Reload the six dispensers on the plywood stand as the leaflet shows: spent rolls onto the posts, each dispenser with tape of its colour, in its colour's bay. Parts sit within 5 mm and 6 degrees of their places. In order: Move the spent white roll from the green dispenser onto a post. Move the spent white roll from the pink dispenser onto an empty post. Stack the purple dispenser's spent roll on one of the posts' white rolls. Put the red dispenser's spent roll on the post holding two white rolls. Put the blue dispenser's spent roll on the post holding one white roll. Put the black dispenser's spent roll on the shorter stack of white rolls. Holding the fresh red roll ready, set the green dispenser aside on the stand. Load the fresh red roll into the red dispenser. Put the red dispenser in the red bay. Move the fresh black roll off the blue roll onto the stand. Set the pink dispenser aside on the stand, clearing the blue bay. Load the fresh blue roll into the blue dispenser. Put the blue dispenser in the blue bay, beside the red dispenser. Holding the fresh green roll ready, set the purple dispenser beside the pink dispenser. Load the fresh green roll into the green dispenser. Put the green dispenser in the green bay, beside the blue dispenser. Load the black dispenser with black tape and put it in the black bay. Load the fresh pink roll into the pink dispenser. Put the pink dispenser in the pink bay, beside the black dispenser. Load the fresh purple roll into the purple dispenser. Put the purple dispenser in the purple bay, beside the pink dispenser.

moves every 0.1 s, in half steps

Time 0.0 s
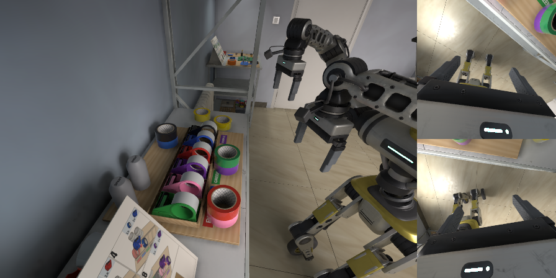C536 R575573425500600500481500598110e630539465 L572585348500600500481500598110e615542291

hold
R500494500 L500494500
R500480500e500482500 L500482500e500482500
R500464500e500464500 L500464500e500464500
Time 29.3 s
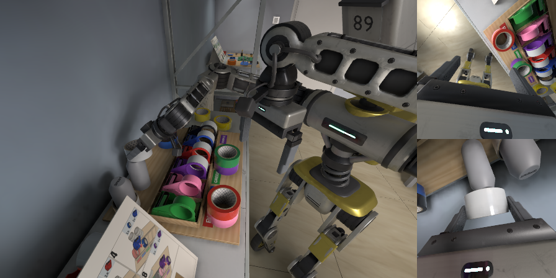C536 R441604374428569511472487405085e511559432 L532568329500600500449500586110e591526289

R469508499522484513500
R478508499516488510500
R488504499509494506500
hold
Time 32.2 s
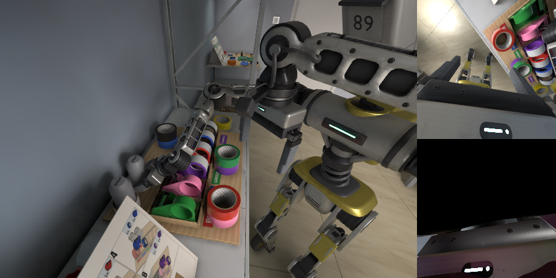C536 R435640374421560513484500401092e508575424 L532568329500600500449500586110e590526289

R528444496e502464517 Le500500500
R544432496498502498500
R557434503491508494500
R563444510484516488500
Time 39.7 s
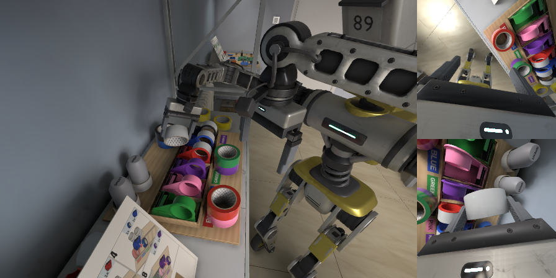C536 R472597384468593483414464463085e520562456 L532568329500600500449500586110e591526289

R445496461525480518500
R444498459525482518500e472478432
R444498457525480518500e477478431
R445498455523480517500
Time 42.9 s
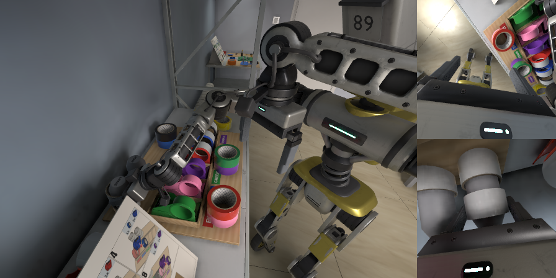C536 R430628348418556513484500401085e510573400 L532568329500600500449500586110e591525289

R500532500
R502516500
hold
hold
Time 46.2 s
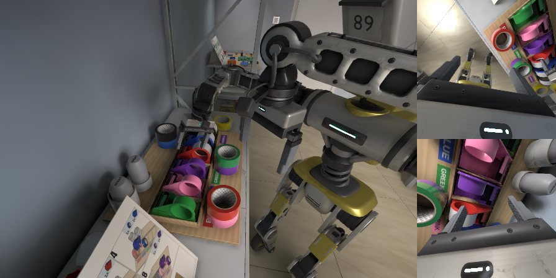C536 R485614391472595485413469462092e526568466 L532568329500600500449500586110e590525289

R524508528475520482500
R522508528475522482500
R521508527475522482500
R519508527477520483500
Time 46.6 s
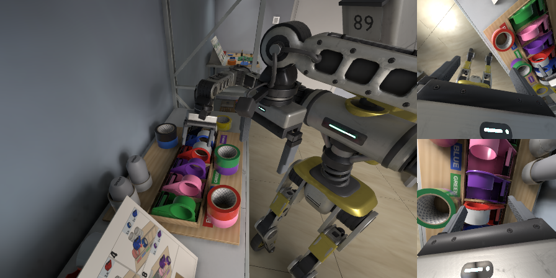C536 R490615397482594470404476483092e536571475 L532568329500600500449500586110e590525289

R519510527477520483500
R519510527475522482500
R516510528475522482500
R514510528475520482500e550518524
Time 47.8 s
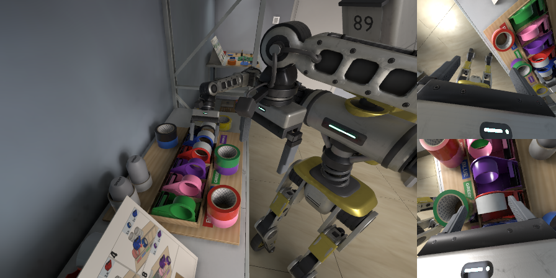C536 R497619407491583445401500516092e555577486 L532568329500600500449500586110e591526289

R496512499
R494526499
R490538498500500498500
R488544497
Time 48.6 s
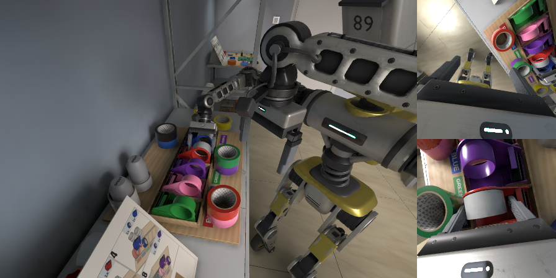C536 R494634406492583445401501516092e551576484 L532568329500600500449500586110e591526289

hold
hold
R500500500
R500500500500500500478
hold
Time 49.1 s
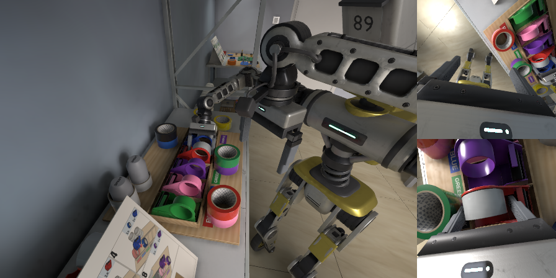C536 R494635406492583445401501516088e551575484 L532568329500600500449500586110e591526289

hold
hold
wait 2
R500500516
R503500531
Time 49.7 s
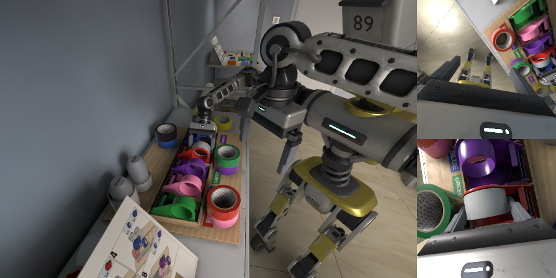C536 R494635407492583445401501516084e552576485 L532568329500600500449500586110e591526289

R504502536
R503502533
R501498525
R499492512
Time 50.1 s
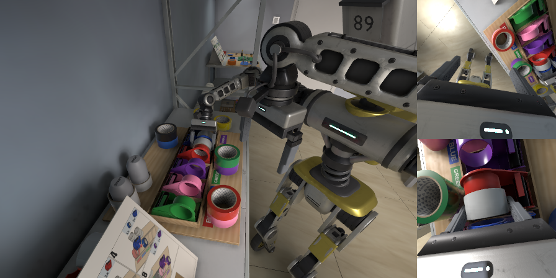C536 R495634414492583445401501516084e557576487 L532568329500600500449500586110e591526289

R499478504e508508502
R501462504
R500442502502498502500
R496426501505496503500
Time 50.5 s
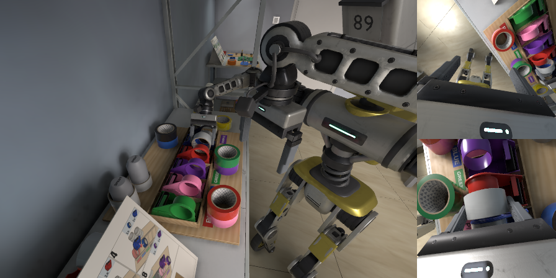C536 R495626415491583445401499516084e558577487 L532568329500600500449500586110e590525289

R487422501512488509500
R478428499519482515500
R472434496523480515500
R471440493523480515500
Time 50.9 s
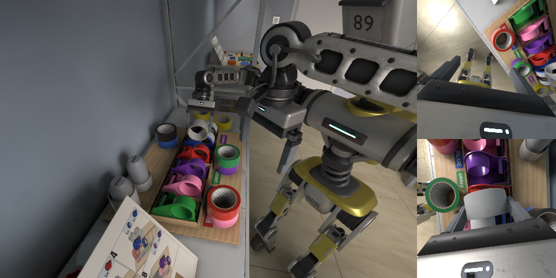C536 R491610415489589455401489503084e551575484 L532568329500600500449500586110e590525289

R466448486523478517500
R464456480525478518500
R458466470525480518500
R453474463524480520500
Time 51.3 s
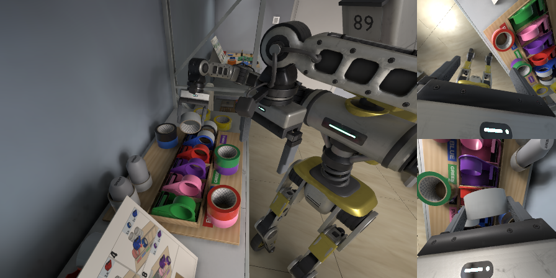C536 R482600411483594470404477484084e538571477 L532568329500600500449500586110e591525289

R451484454524478520500
R448490447523478517500
R445496443523480517500e445470436
R444498438525480518500
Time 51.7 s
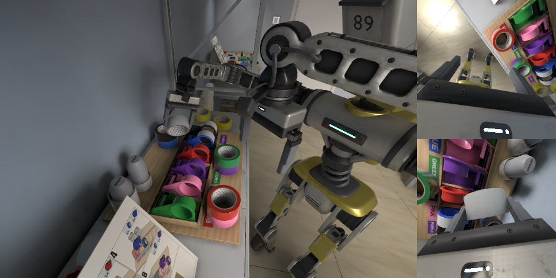C536 R471597399474595484412470463084e525565464 L532568329500600500449500586110e591526289

R442498438524478520500
R442502438524478520500
R442500438522480519500
R444500438523480517500
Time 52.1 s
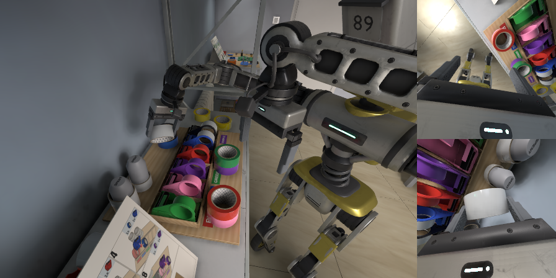C536 R458597385462593497424467444084e515561447 L532568329500600500449500586110e591526289

R446500441525478518500
R448502441524478520500e480486426
R451504444522480519500e487488431
R456506449522480519500
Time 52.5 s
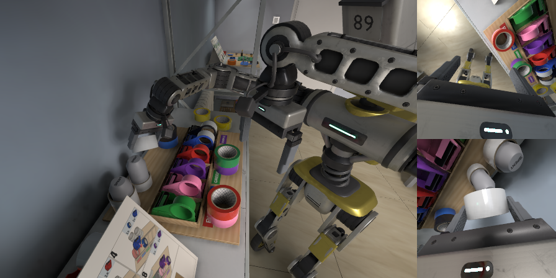C536 R446597372450586507439470427084e510558430 L532568329500600500449500586110e591526289

R462510452522478519500
R465514455525478518500
R468516458525478518500
R472516459522478519500
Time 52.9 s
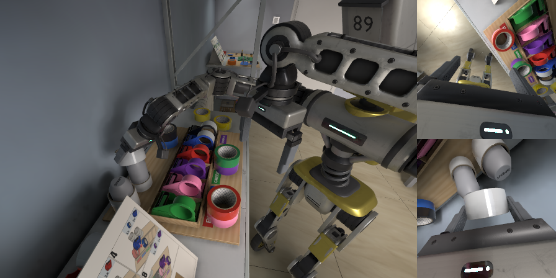C536 R438600362437577513456478413084e509559417 L532568329500600500449500586110e591526289

R476516462522478519500
R478518462525478518500
R478520462525478518500
R480520463523480517500
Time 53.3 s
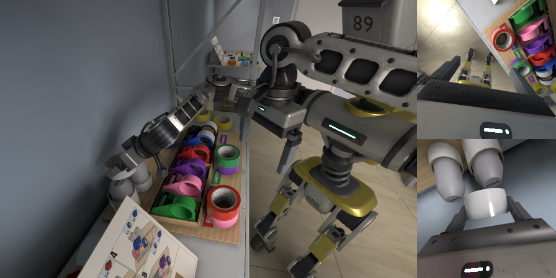C536 R433604353425565514474491404084e509562408 L532568329500600500449500586110e591526289

R484516470519482515500
R489512475514486511500
R495508487508492508500
hold
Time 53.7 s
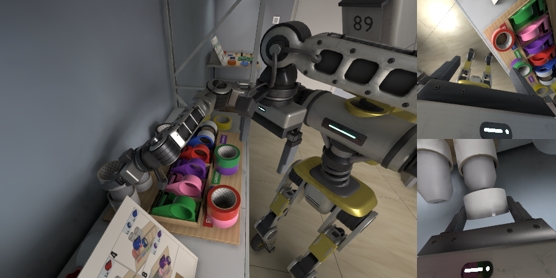C536 R430607348418556513484500401084e509565403 L532568329500600500449500586110e591526289

R500498500500500500500
hold
R500500500
R500512500
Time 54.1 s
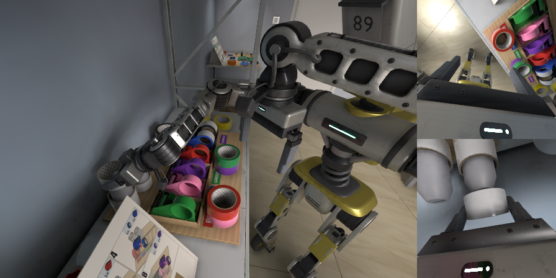C536 R430607348418556513485500401084e509565403 L532568329500600500449500586110e591526289

R498526502
R498534502e499510494
R498538502
R500540500
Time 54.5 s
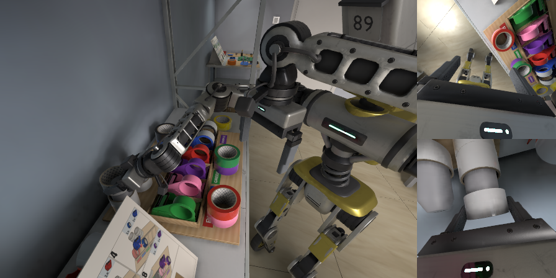C536 R430614348418556513484500401084e509567402 L532568329500600500449500586110e591526289

R500542502
R500536500
R500524500
R500512500
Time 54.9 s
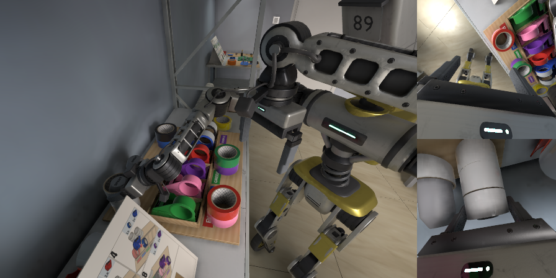C536 R430621348418556513484500401084e509571401 L532568329500600500449500586110e591526289

hold
hold
R500504500500500500510
R500504500500500500508
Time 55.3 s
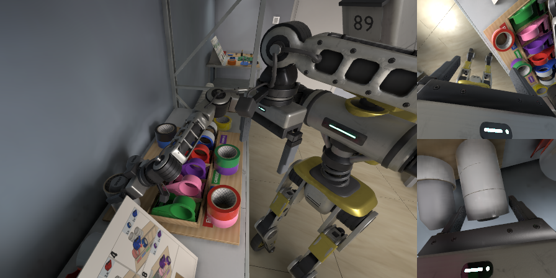C536 R430622348418556513484500401094e509571401 L532568329500600500449500586110e591526289

R500498500
R506480499
R513462499
R529442498498502500500
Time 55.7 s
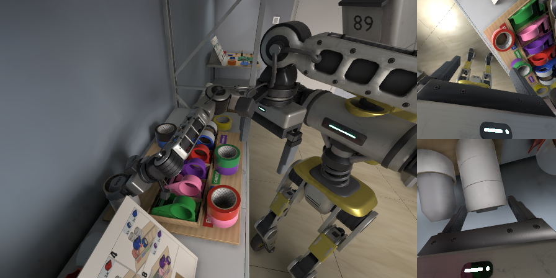C536 R432616348418556513484500401092e509569402 L532568329500600500449500586110e591526289

R549434503496504499500
R557450527489508493500e498456553
R558478554478514487500
R555496568473520484500
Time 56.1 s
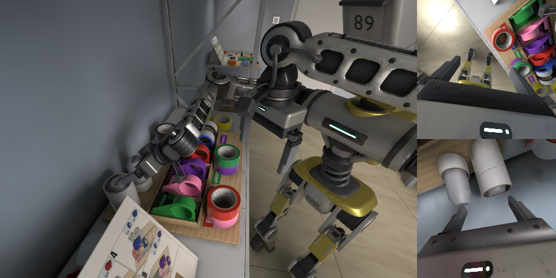C536 R444607355423562512476489403092e509561414 L532568329500600500449500586110e590526289

R552502569473520484500
R548504568473520484500
R546506568473520484500
R547506566473520484500
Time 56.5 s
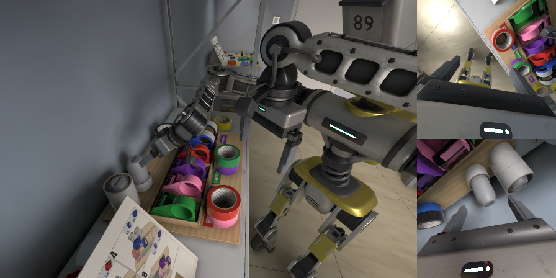C536 R454608369431572509463475411092e510562433 L532568329500600500449500586110e590526289

R547504564473520484500
R547504564473522484500e528504578
R545504563471522483500
R546504562471520483500
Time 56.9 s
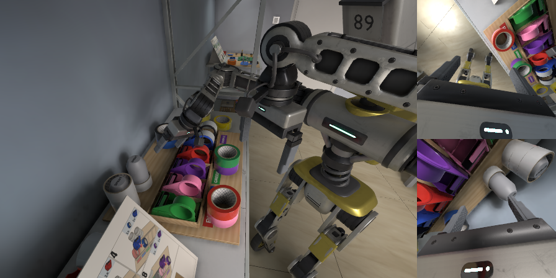C536 R464608382441580503446462425092e516563450 L532568329500600500449500586110e590525289

R546504562473520484503
R544504559473520484500
R544502559473518484500
R546502562473518484500
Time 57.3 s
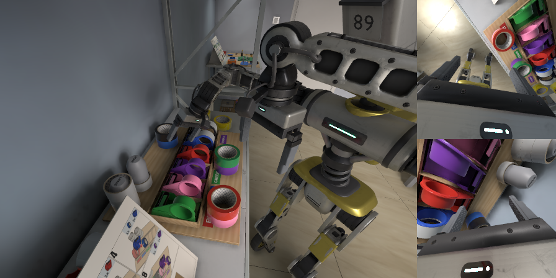C536 R476609398451587491430455445095e528568467 L532568329500600500449500586110e590525289

R546502560471520483500
R544502559473520484500
R544500561473520484500
R546500562472520486500
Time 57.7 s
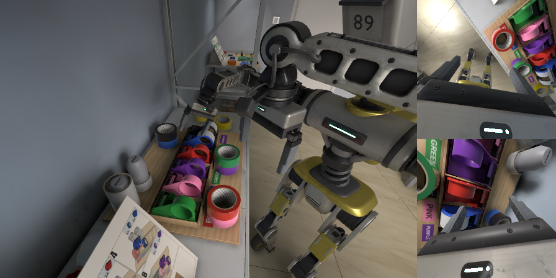C536 R486609411460589478417455467095e544573481 L532568329500600500449500586110e590525289

R546502562472518486500e589538541
R544502559473518484500
R541506554473518484500
R537514547473518484500
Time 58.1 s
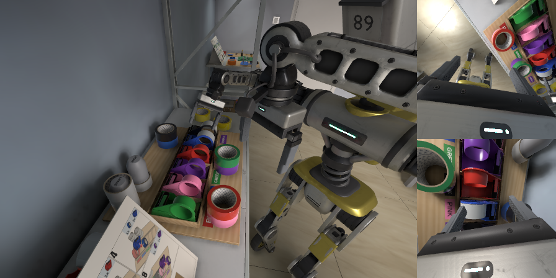C536 R495610422465587466410459486095e564581489 L532568329500600500449500586110e590525289

R530518540473518484500
R522526530473520484500e558526505
R516532520475520484500e545528500
R510530510478514489500e533516499
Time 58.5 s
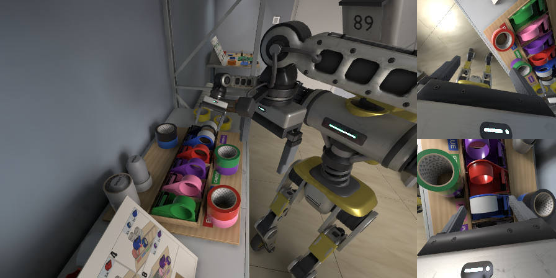C536 R500616429470582452405470510095e578587490 L532568329500600500449500586110e590525289

R503524503483510492500e517508498
R500516500491506494500
R500506498497504497500
hold
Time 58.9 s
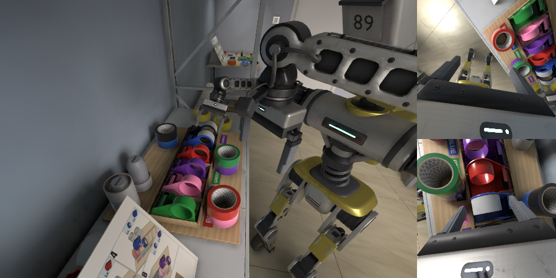C536 R501619429470580448405475516095e580588490 L532568329500600500449500586110e590525289

hold
hold
R496514499
R492528498
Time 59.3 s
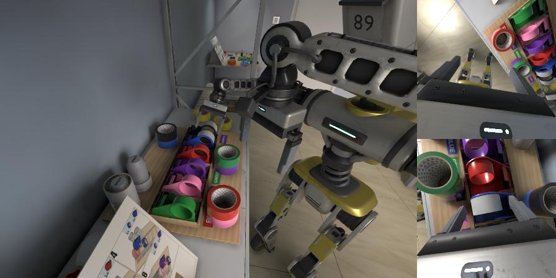C536 R500621429470580448405475516095e580588490 L532568329500600500449500586110e590525289

R490538498
R488544497
R490544498
R492538498e494506499
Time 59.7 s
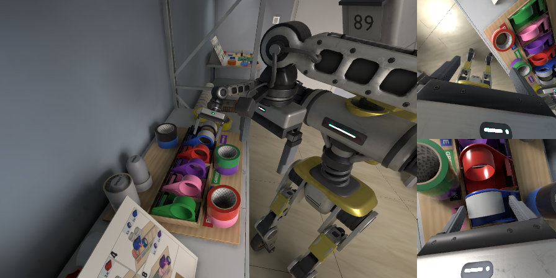C536 R498630429470580448405475516095e579587490 L532568329500600500449500586110e590525289

R496530499
R498522500
R500514500
hold
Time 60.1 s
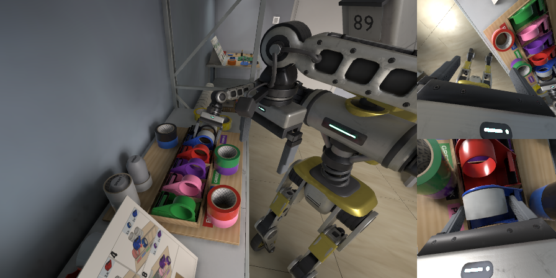C536 R497635429470580448405475516095e578588490 L532568329500600500449500586110e590525289

hold
R500498500500500500475
hold
R498500500
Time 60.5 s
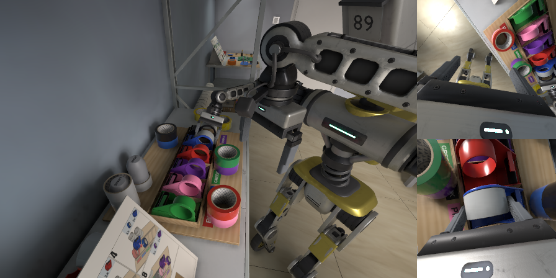C536 R497635429470580448405475516085e578588490 L532568329500600500449500586110e591525289

hold
hold
hold
R503500515
R506500530
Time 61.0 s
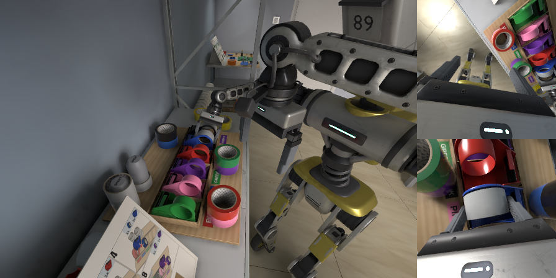C536 R498635431470580448405475516085e579588490 L532568329500600500449500586110e591525289

R507500534
R505498532
R505496524
R503492513
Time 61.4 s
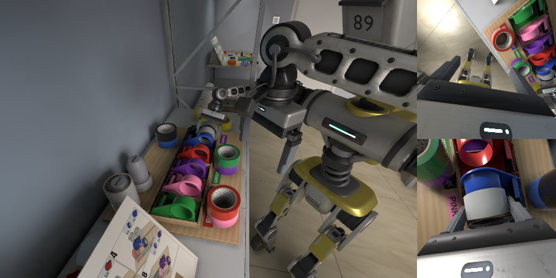C536 R499634437470580448405475516085e583589490 L532568329500600500449500586110e590525289

R501482504
R500468502502500500500e500502500
R500448502502498500500e494504499
R495430503503496503500
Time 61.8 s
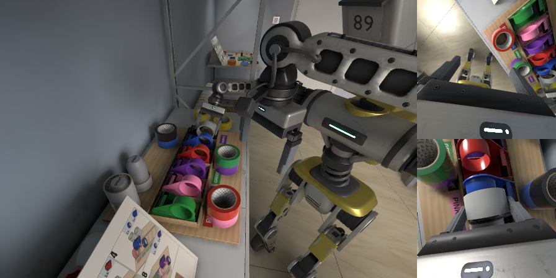C536 R499627437470580449405474515085e583589489 L532568329500600500449500586110e590525289

R485426503511490507500
R477430501518486512500
R469438499521482515500
R466446496525480516500
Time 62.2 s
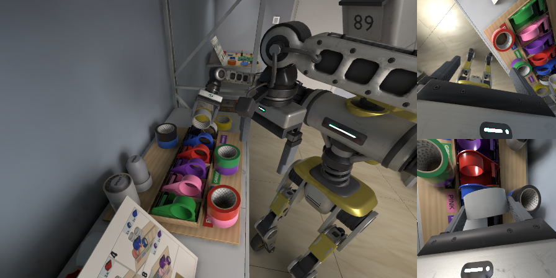C536 R493610438468584457407464499085e575585490 L532568329500600500449500586110e590525289

R462456487525480516500
R458464478525480516500
R455474471525482516500
R453482463525482518500
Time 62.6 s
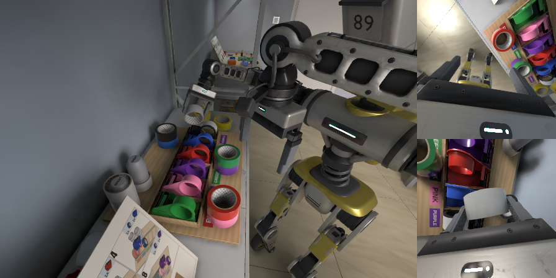C536 R484603432463588469413455477085e562579488 L532568329500600500449500586110e590525289

R448488456525480518500
R448494449525480516500
R446498447525480516500
R447498445525480518500
